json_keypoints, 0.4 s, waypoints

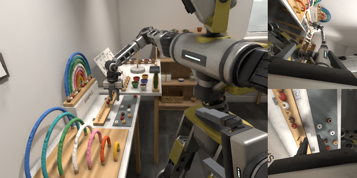R 267 -494 85, 0 -1 -100, -88 48 0, 31. L 249 233 329, -9 -96 -25, 6 -26 96, 110. Base. Camera 488 456 587, -31 -85 -42, -93 37 -5
{"right": {"points": [267.4, -493.0, 205.1, 289.8, -505.7, 85.2, 245.2, -481.5, 85.0]}, "left": {"points": [259.4, 348.5, 358.7, 252.8, 216.1, 391.2, 244.4, 249.5, 265.9]}, "base": [0.0, 0.0, 0.000]}

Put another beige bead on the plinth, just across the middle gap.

{"right": {"points": [221.4, -388.4, 192.4, 243.7, -400.5, 72.4, 199.0, -376.3, 72.4]}, "left": {"points": [259.4, 348.4, 358.8, 253.0, 216.0, 391.2, 244.3, 249.5, 265.9]}, "base": [-0.2, 0.0, 0.000]}
